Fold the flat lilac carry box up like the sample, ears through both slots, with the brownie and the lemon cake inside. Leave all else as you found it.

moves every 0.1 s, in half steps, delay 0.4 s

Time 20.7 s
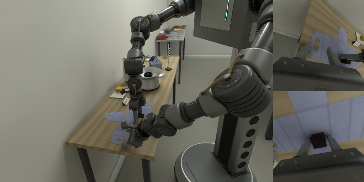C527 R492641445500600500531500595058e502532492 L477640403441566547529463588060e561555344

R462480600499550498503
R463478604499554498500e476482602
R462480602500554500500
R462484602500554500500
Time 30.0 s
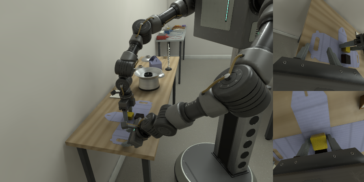C527 R478646450500600500531500595058e505537491 L477640403441566547529463588060e561556344

R529470558499500498491
R538482586
R543488597500500500470
R547496602
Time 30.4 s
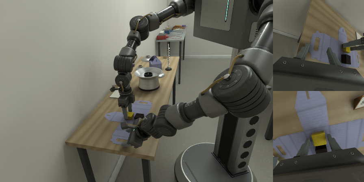C527 R478638451499600500531500595058e500530497 L477640403441566547529463588060e561555344

R550506602502500499485e489492596
R547524599500500497500e498504587
R544536594
R536538580
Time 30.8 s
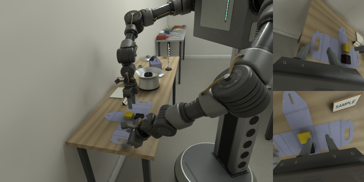C527 R486634468499600500531500595032e494526519 L477640403441566547529463588060e561555344

R530534560e515536563
R517518532e513530542
hold
R500500500
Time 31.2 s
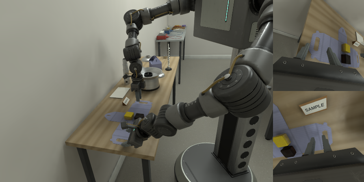C527 R496639488500600500531500595024e495529535 L477640403441566547529463588060e561555344

hold
hold
R500508497 L498502501
R500516497 L496506501
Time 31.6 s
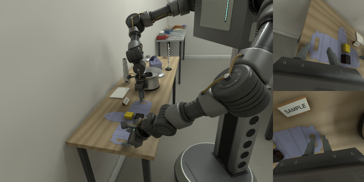C527 R498642494500600500531500595024e497532541 L477640403441566547529463588060e561556344

R500518497 L496506501500498500500
R500512497
R502508499
hold
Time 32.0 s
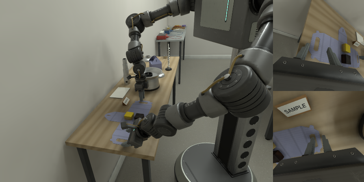C527 R499644494500600500531500595024e497534540 L477640403441566547529463588060e560556345

R501502502500500500486
hold
hold
hold
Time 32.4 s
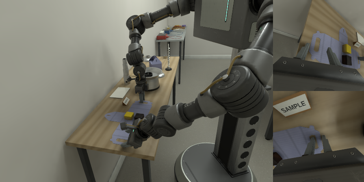C527 R499646494500600500531500595024e497535539 L476641403441566547528463588060e560556345

hold
hold
R498502501500500500495
hold
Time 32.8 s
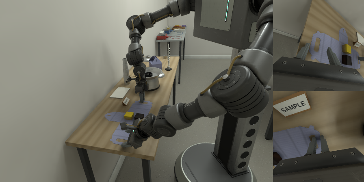C527 R499646494500600500531500595015e497535539 L476641403441566547528463588060e560556345

hold
R500496500497500492500
R500490500494500485500 L500502500
R498488501492500479500 L501502502
R498488501493500480500 L501502504
R499492498496502488500 L503502508
R499496498 L504502512
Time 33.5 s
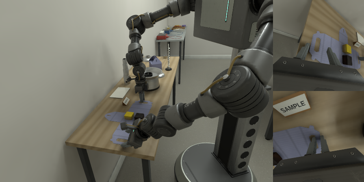C527 R499645494505600498531500595015e497534541 L476641403441566547528463588059e560556345

R500500500499500498500 L505502514
L503500515500502500500
R501502502501500504500 L505492514492502503500
R502504499504500509500 L503480515486502505500
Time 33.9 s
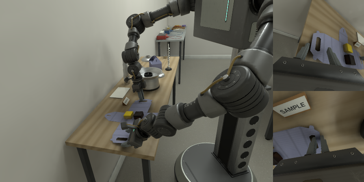C527 R498644494514599495531500595015e497533542 L477641404441566546528463589060e560556345

R499506496504500512500 L503468515486500505500
R501508494503500515500 L504462517488500504500
R501508494503500515500 L508462521490502502500
R501506494502500513500 L506462523490502502500e487474495
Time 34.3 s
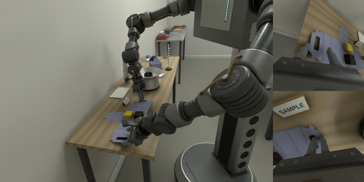C527 R499644494512599497531499595015e497534542 L477639406439567542529469591060e560555345

R499504496501500509500 L507466524490502502500e484476499
L506466525490502502500
L508470529490502502500
L509472530489500505500
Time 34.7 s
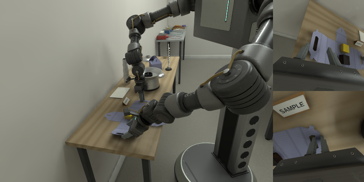C527 R499646494502600500532499595015e497535540 L478631409437569536529478593060e558551343

R499500498 L511476534489500505500
L510480535490500502500
L511486536490500502500
L512492538488500504500
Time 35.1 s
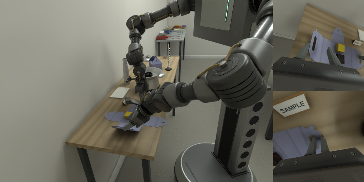C527 R499646494500600500532500595015e497535540 L480625414436570531530487594060e555548343

L513496540488500504500
L512498538491500504500
L507498524494500502500
L503500508497500500480
